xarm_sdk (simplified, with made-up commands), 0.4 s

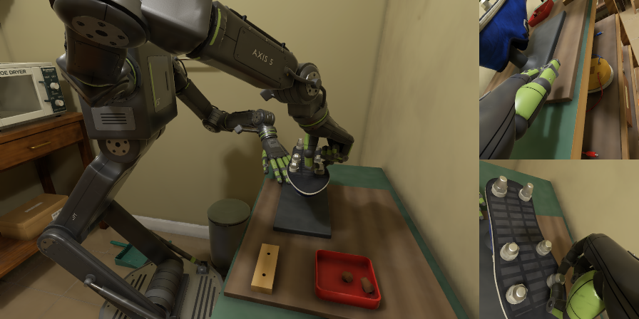R 515 -234 154, 0 0 -100, 82 57 0, 5, tips 18 33 106, 18 60 108, 6 44 65, -10 42 58, -22 41 52. L 430 38 -3, 5 -15 -99, -31 94 -16, 29, tips 56 -104 74, 26 -141 101, 4 -154 102, -18 -145 97, -40 -123 85. Base. Camera 364 -771 400, -5 92 -38, 100 5 -2
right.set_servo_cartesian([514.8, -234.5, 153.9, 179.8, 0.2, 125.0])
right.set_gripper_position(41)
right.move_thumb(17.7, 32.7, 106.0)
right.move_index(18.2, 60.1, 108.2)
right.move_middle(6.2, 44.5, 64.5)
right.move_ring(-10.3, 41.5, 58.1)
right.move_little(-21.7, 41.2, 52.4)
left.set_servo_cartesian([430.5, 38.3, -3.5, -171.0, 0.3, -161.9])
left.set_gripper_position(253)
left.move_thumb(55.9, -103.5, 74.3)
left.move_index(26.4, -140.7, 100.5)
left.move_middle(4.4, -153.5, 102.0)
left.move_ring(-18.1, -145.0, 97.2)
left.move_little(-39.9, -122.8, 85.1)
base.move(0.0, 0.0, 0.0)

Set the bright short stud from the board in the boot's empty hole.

right.set_servo_cartesian([512.9, -234.9, 152.1, 180.0, 0.1, 96.1])
right.set_gripper_position(0)
right.move_thumb(18.4, 34.3, 104.4)
right.move_index(19.2, 54.2, 105.5)
right.move_middle(6.2, 44.6, 64.5)
right.move_ring(-10.3, 42.5, 57.1)
right.move_little(-21.2, 40.8, 52.6)
left.set_servo_cartesian([427.3, 42.1, -16.2, -175.3, -0.7, -162.1])
left.set_gripper_position(118)
left.move_thumb(55.9, -103.5, 74.4)
left.move_index(27.1, -143.2, 97.0)
left.move_middle(5.3, -129.0, 122.0)
left.move_ring(-18.0, -144.9, 97.3)
left.move_little(-40.0, -122.7, 85.3)
